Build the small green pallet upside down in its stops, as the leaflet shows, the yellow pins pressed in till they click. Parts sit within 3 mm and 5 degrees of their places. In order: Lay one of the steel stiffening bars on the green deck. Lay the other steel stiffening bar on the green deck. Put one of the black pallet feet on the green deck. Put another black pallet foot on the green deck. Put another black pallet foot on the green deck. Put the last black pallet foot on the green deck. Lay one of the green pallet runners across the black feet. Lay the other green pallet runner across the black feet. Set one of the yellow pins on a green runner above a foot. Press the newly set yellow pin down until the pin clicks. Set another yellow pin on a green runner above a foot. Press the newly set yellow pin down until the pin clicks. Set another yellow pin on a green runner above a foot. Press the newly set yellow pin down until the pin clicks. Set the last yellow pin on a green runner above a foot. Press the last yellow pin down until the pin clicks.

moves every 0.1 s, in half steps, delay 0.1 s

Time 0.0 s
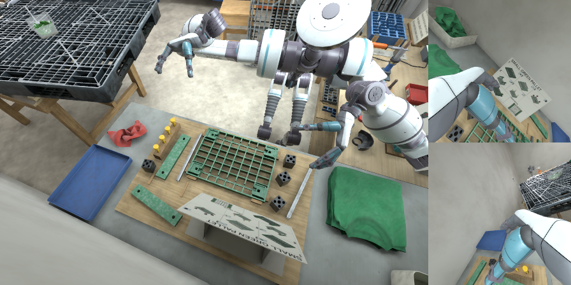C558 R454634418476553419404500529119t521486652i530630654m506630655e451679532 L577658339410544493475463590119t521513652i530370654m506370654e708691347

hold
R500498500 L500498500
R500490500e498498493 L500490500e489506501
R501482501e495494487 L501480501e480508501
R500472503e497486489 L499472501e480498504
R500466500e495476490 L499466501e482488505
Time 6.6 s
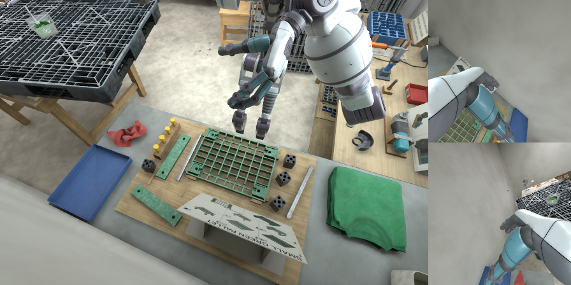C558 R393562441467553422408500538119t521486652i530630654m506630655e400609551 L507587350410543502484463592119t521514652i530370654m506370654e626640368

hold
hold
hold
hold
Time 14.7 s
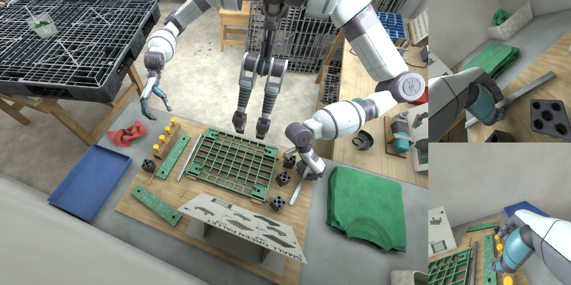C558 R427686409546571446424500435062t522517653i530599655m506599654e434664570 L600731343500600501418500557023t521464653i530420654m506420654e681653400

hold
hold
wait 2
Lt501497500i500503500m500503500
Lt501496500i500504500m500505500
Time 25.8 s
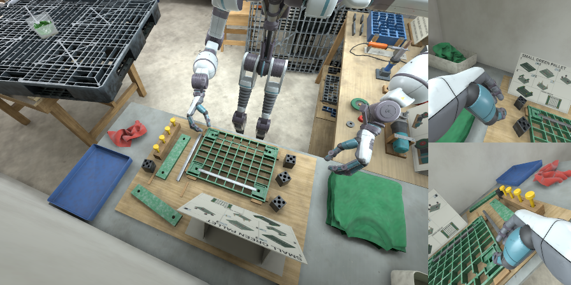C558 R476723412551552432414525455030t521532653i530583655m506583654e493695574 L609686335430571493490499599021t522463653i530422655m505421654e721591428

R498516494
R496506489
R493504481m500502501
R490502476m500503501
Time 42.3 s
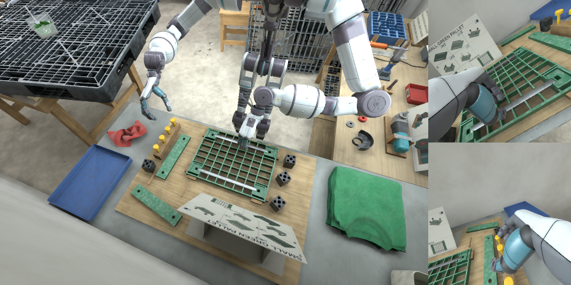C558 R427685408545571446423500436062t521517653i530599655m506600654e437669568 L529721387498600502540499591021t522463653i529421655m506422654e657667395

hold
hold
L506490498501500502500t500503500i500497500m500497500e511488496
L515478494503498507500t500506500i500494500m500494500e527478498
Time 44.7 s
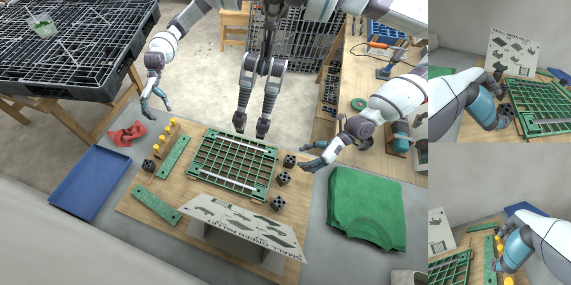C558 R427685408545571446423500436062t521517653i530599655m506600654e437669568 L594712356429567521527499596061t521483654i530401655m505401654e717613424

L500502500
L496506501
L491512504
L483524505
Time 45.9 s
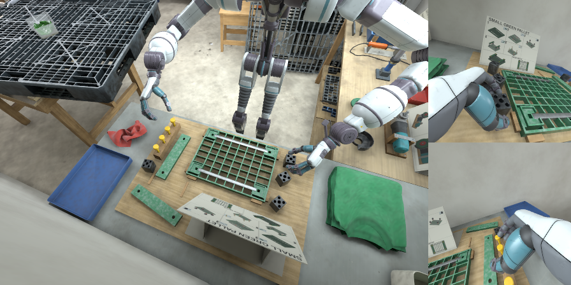C558 R427685408545571446423500436062t521517653i530599655m506600654e437669568 L585725359429567520527500596061t521483654i530401655m505401654e713629425

hold
Lt500494500i500503500m500503500
Lt500492500i500505500m500505500
Li500506500m500505500
Lt500495500i500506500m500505500
Lt500496500i500506500m500505500
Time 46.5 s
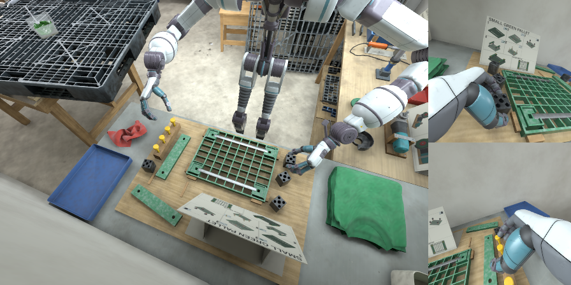C558 R427686408545571446423500436062t521517653i530599655m506600654e437669568 L585725359429567520527500596049t521476654i530407655m506406654e713629425

Lt500496500i500506500m500505500
Lt500501500i500502500m500505500
L500502500t500497499i500503499m500501500
Lt500489498i500507498m500501499
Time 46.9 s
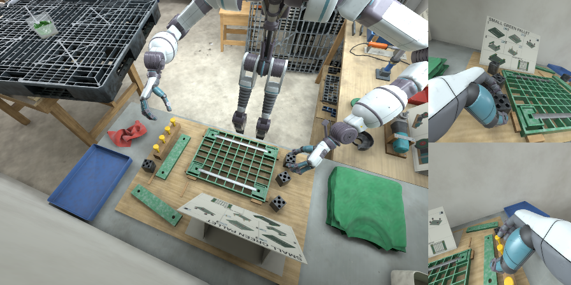C558 R427686408545571446423500436062t521517653i530599655m506600654e437669568 L585725359429567520527500596044t522475654i530411655m506411655e713629425

Lt501482497i499510498m500503499
L500496500t501481496i499512498m500505499
L500488500
L494474502500502500500i500513497m501506498
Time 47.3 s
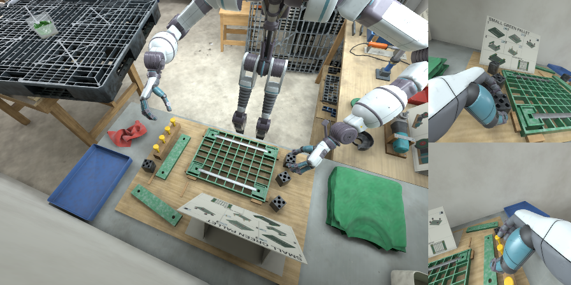C558 R427686408545571446423500436062t521517653i530599655m506600654e437669568 L585724359429567520527500596041t521472653i530411655m505410655e713629425

L484456509500504500500
L471442518500504500500
L454438531500506500500
L439450542500508500500
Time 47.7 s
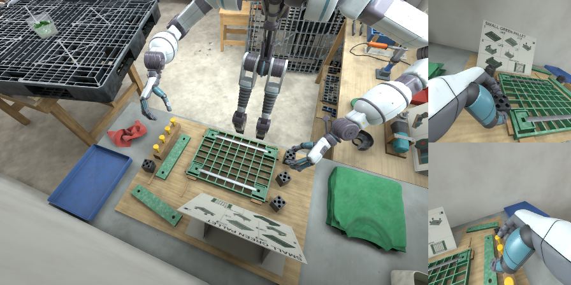C558 R427685408545571446423500436062t521517653i530599655m506600654e437669568 L581715362429567522529500596041t521472653i530412655m506411654e714623423

L428470546500510500500
L431494543500510500500
L446508532501508502500
L464514523
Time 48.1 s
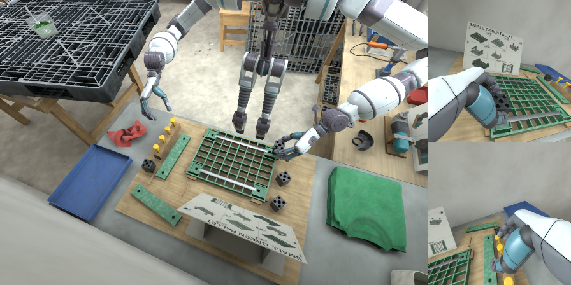C558 R427686408545571446423500436062t521517653i530599655m506600654e437669568 L567710371431567526536500593041t521473653i530412655m506411654e710629419

L484512513500502500500
L495506504
hold
hold
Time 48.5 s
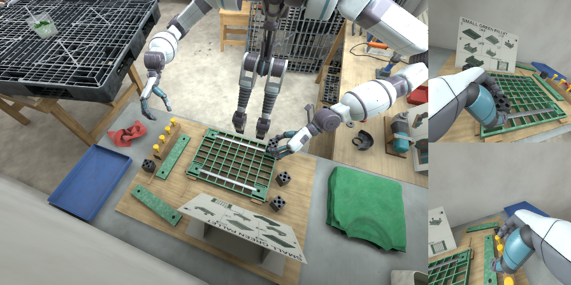C558 R427685408545571446423500436062t521517653i530599655m506600654e437669568 L563712373431567527537500593041t521473653i530412655m506411654e709631419

L501504502
L501508502503498501500
L501510502504498500500t503482496
L501512502
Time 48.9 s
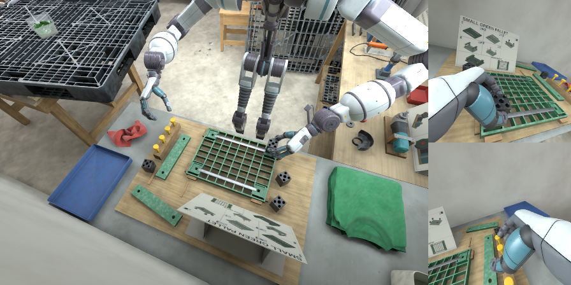C558 R427686408545571446423500436062t521517653i530599655m506600654e437669568 L563713373431567528536499593041t521473653i530412655m506411654e709632420

L500512500
L500512500
L500510500
L500510500
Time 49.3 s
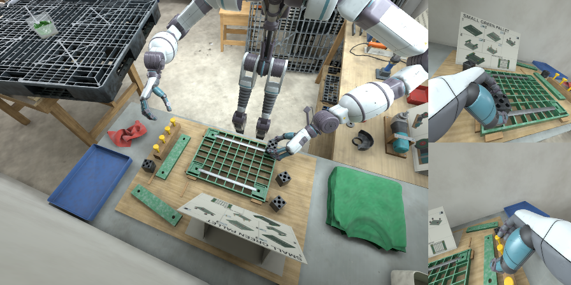C558 R427686408545571446423500436062t521517653i530599655m506600654e437669568 L563716373431567528536498593041t522472653i530412655m506411654e708633420

L500510500
L500512500
L502512499
L500512500
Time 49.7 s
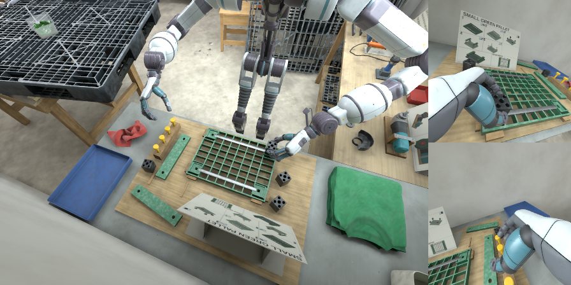C558 R427686408545571446423500436062t521517653i530599655m506600654e437669568 L563718373431567528536498593041t522472653i530412655m506411654e708635420

hold
hold
hold
R494494491500496500500 Lt501486497i500509498m500504499
R488488481500492500500 Lt500495500i500503500m500501500
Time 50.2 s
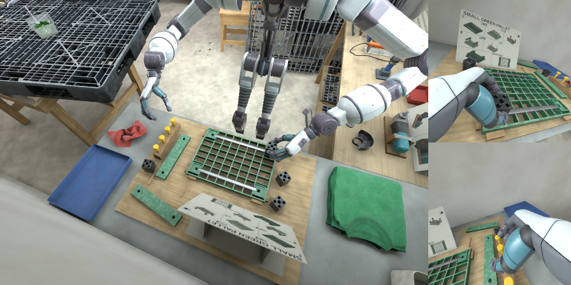C558 R427686408545571446423500436062t521517653i530599655m506600654e437669568 L563719373431567528536499593041t522473653i530412655m506411654e707636420

R476484460500486500500 Lt500501500i500499500m500499500
R464486443499482498500
R455494430499478498500 Li500499500m500499500
R450504423497476499500 Lt500501500i500499500m500499500
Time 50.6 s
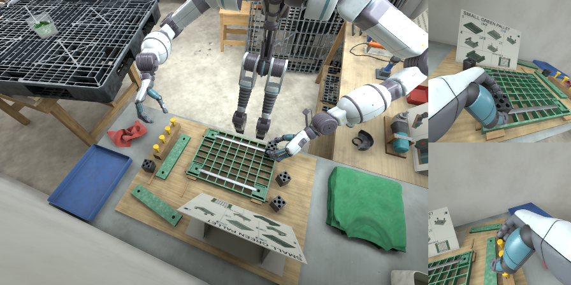C558 R422683399552571452431501427062t521517653i530599655m506600654e423660556 L563719374431567528536498593044t522475653i530410655m506410654e707636420

R447514422497476499500e462498405 L500496500t500503500i500497500m500497500
R447524422499476498500e499544390 L500490500t500507500i500493500m500494500
R451532420499476498500e528576370 L502480499t500507500i499493500m500493500
R451538414497474499500e529564357 L507458495500496500500e511472500
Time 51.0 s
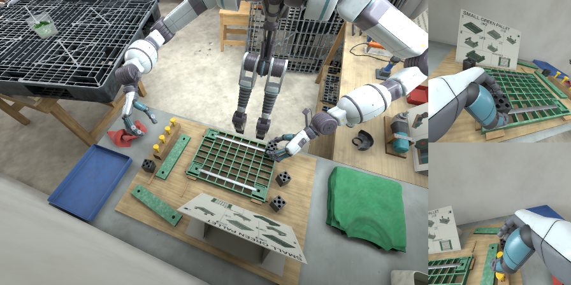C558 R411686383561569462446501416062t521517653i530599655m506600654e421667533 L563718374431567528536498593054t522479653i530405655m506405654e708635420

R451556414499472498500e517534353 L514442492499492498500e520462507
R452562418499472498500 L521422483499488498500i500499500e527450513
R458570428500472500500 L533416476499484498500e530438516
R467572444501474502500 L547418466499482498500e532424515
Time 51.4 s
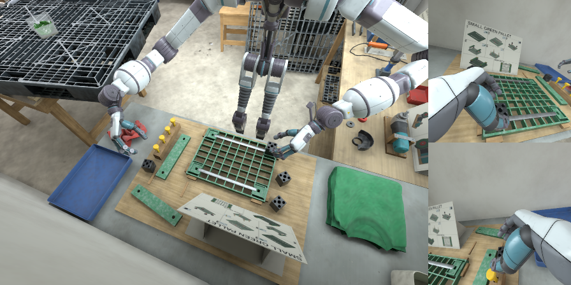C558 R402696368569567473463501407062t521517653i530599655m506600654e423671508 L566706371430567524531498595060t522482653i530402655m506402654e711628421

R476566460501480502500 L559426455497482499500e529414512
R485552478501486502500 L569436447497480499500
R492534490501492502500 L574446442499480498500
R497514497 L577456439499480498500
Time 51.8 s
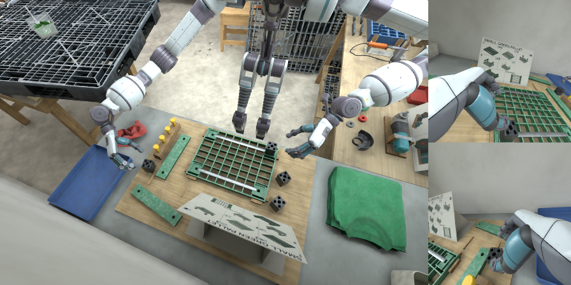C558 R397710359573566485479501402062t521517653i530599655m506600654e425668485 L578691361429569513517499599061t522483653i530402655m506401654e718610424

L581466438499480498500
R500502500 L582478435499480498500
L580490436499482498500
R500500500500500500500 L573504441499482498500
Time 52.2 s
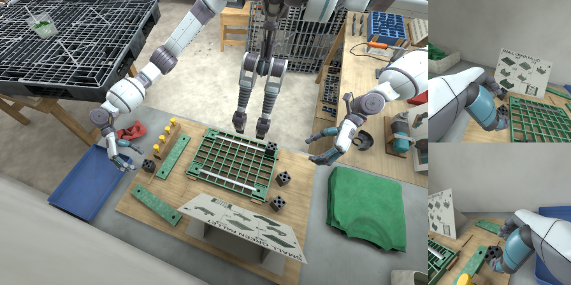C558 R396711359573567486480501402062t521517653i530599655m506600654e426667483 L597683346429570501501500600061t522483653i530402655m506401654e720589426

L562516450499484498500
L542520466499488498500
L526518479499492498500
L512510491
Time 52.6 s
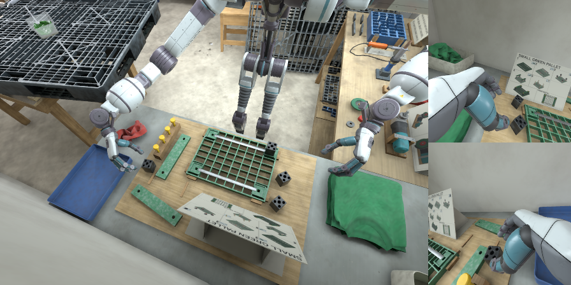C558 R396711359573567486480501402062t521517653i530599655m506600654e426667483 L609686336430571494491500600061t522483653i530402655m506401654e720588427

hold
hold
hold
R502506499
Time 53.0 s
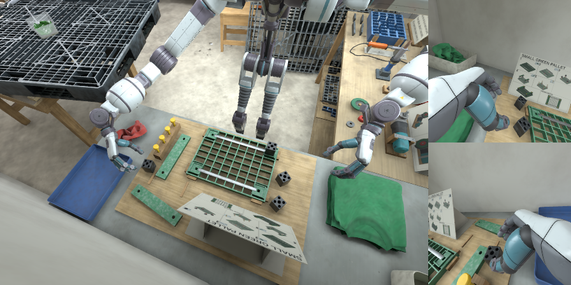C558 R396711359573567486480501402062t521517653i530599655m506600654e426667483 L610686335430571493490500600061t522483653i530402655m506401654e720588427

R506510500
R514520499500502500500
R519528499
R525536499
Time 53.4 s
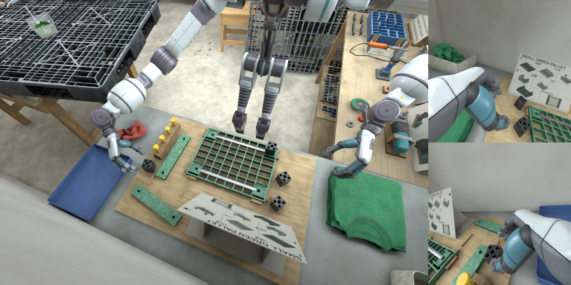C558 R397714359573567485479501402062t521517653i530599655m506600654e427668484 L610686335430571493490500600061t522483653i530402655m506401654e720588427

R526538496
R526536494
R521530494498500501500
R514520497
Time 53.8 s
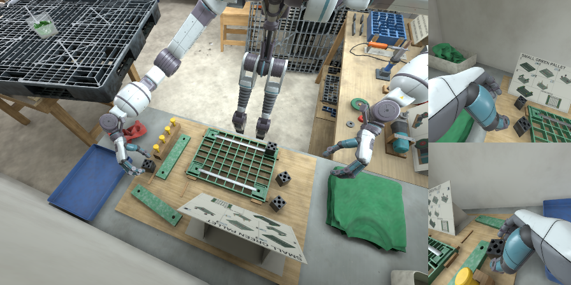C558 R403722358573567485479501402062t521517653i530599655m506600654e431673484 L610686336430571493490500600061t522483653i530402655m506401654e720588427

R506510500
hold
hold
R501502502
hold
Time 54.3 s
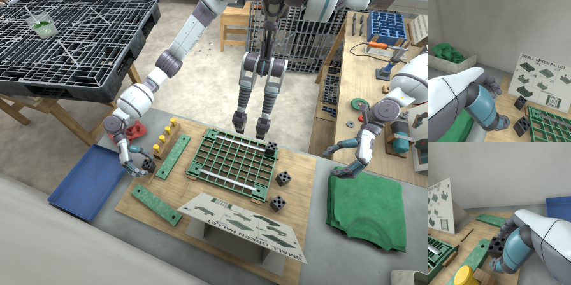C558 R405724358572567484479500402062t521517653i530599655m506600654e431674484 L610686336430571493490500600061t522483653i530402655m506401654e720588427

R500500500t500503500i500498500m500498500
Rt500506500i500495500m500495500
Rt500506500m500495500
Ri500495500m500495500
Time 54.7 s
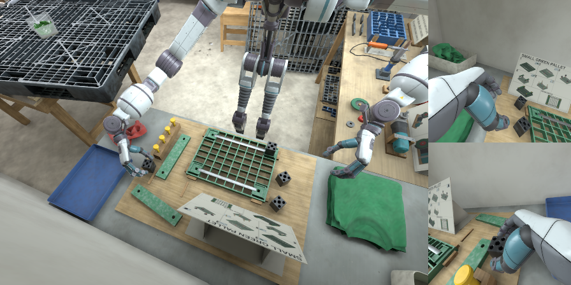C558 R405724358572567484479500402055t521521653i530596655m506596654e431674484 L610686336430571493490500600061t522483653i530402655m506401654e720588427

Rt500503500i500495500m500495500
Rt500503500i500494500m500495500
Rt500503500i500494500m500495500
Rt500504500i500494500m500495500
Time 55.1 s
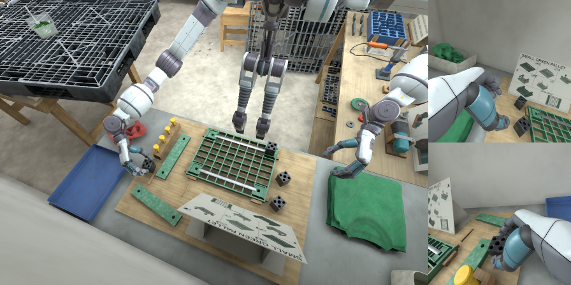C558 R405724358572567484479500402046t522524653i530590655m506591654e431674484 L610686336430571493490500600061t522483653i530402655m506401654e720588427

Rt500499500i500499500m500495500
Rt500506499i500496499m500499499
Rt501513498i500492498m500498499
Rt501520496i500489497m500497498
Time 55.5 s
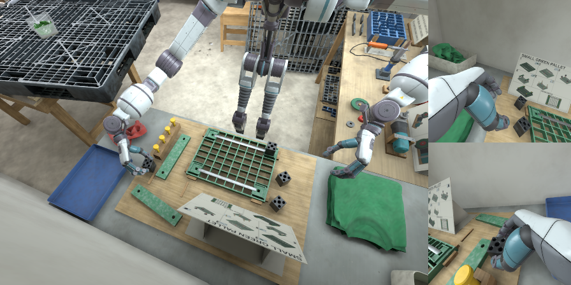C558 R405724358572567485479500402042t522525653i530587655m506588654e431674484 L610686336430571493490500600061t522483653i530402655m506401654e720588427

R500498500m500495499
R500492500i500488497m500494498
R504482499
R514464499500502500500
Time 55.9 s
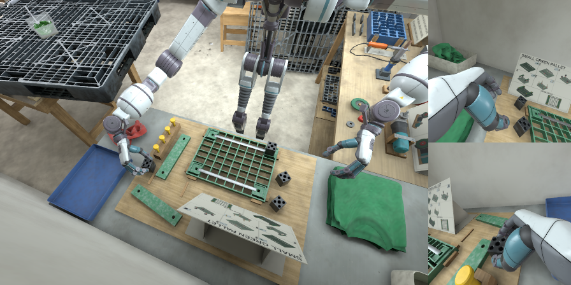C558 R405723358572567485479500402041t521526653i530587654m506588654e431674484 L610686335430571493490500600061t522483653i530402655m506401654e720588427

R527448498500504500500
R551440497500506500500
R571440495499506498500
R590450494499506498500
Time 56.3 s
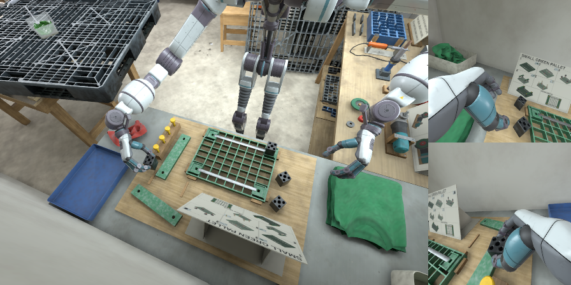C558 R413712357572568482476501403041t521526653i530587654m506588654e430675491 L610686336430571493490500600061t522483653i530402655m506401654e720588427

R600460492497508499500e510520546
R608476491499508498500
R609484493499508498500
R611494492499508498500
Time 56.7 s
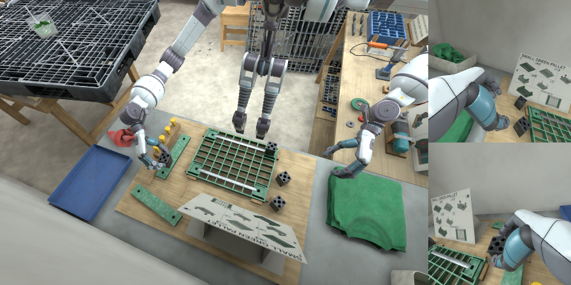C558 R437705355570568478469500405041t521526653i530587654m506588654e434681502 L610686336430571493490500600061t522483653i530402655m506401654e720589427

R611502492499506498500
R602514492500506500500
R588524493500506500500
R568530497499506498500
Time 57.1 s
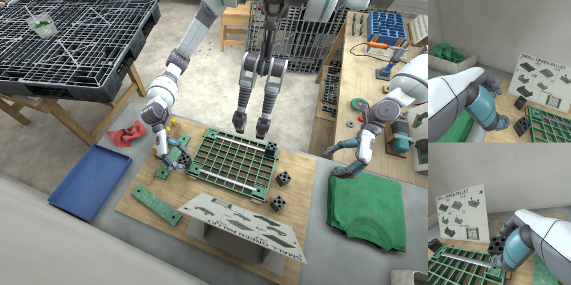C558 R457707353569568475465501406041t521526653i530587654m506588654e439685504 L610686336430571493490500600061t522483653i530402655m506401654e720588427

R544528497
R523518499
hold
hold
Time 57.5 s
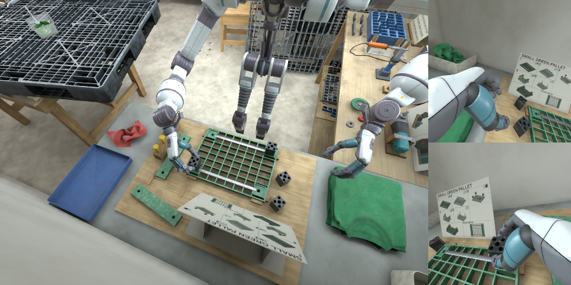C558 R465712353569567473463500407041t521526653i530587654m506588654e445690505 L610686336430571493490500600061t522483653i530402655m506401654e720588427

hold
R501502502502500499500
R501506502503500497500t503518497m500494499
R501512502503500497500
R501514502
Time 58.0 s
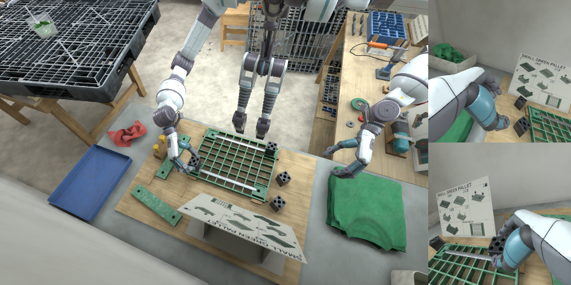C558 R465713353570566474463502407041t522526653i530587654m506588654e445690505 L610686336430571493490500600061t522483653i530402655m506401654e720588427

R501514502
R498510501
R500510500
R500510500
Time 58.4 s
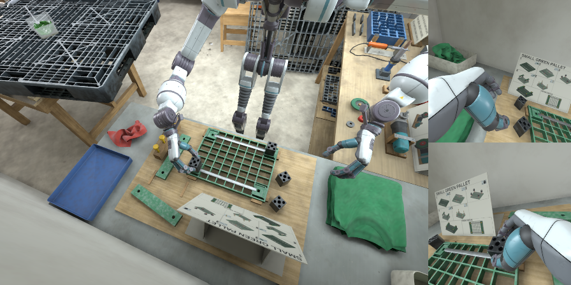C558 R465715353570566474463503407041t522526653i530587654m506587654e446690505 L610686336430571493490500600061t522483653i530402655m506401654e720588427

R500512500
R500512500
R500512500
R503514501
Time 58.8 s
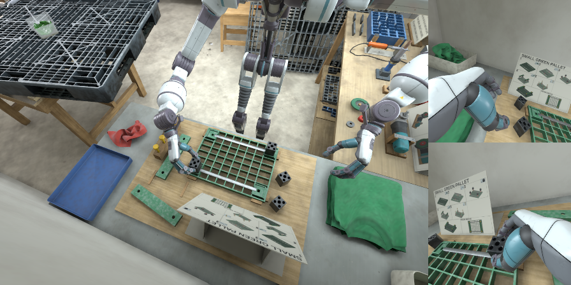C558 R465717353570566474463503407041t522526653i530587654m506588654e446691505 L610686336430571493490500600061t522483653i530402655m506401654e720588427

hold
R500502500
R500502500502500499500
hold
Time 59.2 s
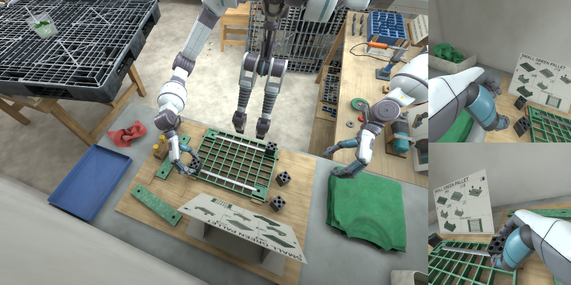C558 R465719353570566474463503407041t522526653i530587654m506588654e446691505 L610686336430571493490500600061t522483653i530402655m506401654e720588427

hold
Rt501514498i500491499m500496499 L492494501500498500500i500499500m500499500
Rt500505500i500497500m500498500 L481490506501494502500
Rt500499500i500501500m500501500 L461496509501490502500
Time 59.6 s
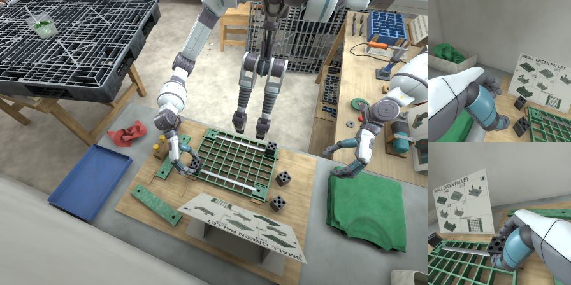C558 R465719353570566474463503407041t522526653i530587655m506588654e446691505 L609686336430571492489500599061t522483653i530402655m506401654e720589427

L442508512499488503500
Ri500501500m500501500 L426528514499484503500
Rt500499500i500501500m500501500 L420548515499482503500
R500492500t500497500i500503500m500503500 L426570514499480503500
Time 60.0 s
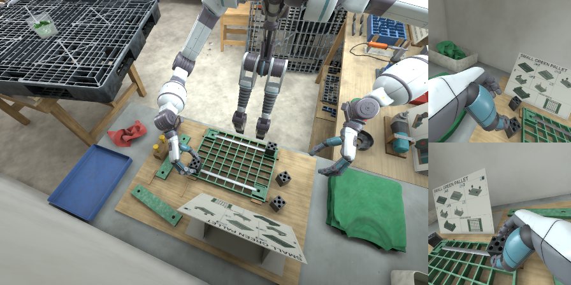C558 R465719353570566475463503407045t522524653i530589655m506590655e446691505 L594691339430570484477500597062t522483653i530401655m506401654e718609424

R500482500t500493500i500507500m500508500 L436582513500480504500
R499468498i500508500m500508500 L452582510500482504500e461626505
R500454500 L469576508499484503500e464600508
R497436503498504501500t500499500 L483554505498488501500
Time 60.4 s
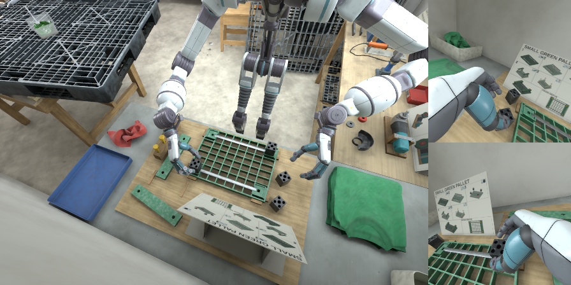C558 R466713353570566474463503407060t522518653i530597655m506598655e445690505 L583707340431568474465499594062t522483653i530401655m506401654e710637425

R493424509501508502500 L491536504
R487412520501510502500 L498514501498498501500
R479408534501514502500 L501506502
R468416549501516502500
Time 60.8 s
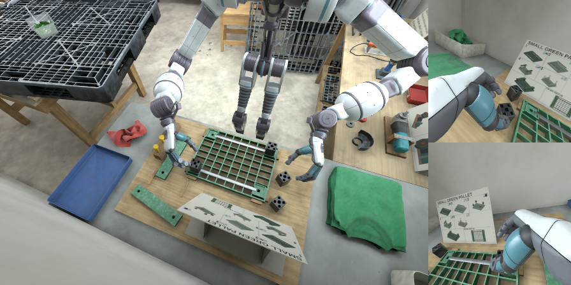C558 R463695357567568469455503410060t522518653i530598655m506598655e440687509 L582712341431567472462500593062t522483653i530401655m506401654e708642426

R458424562501518502500
R452440573501518502500
R446452582501518502500
R442466588501516502500
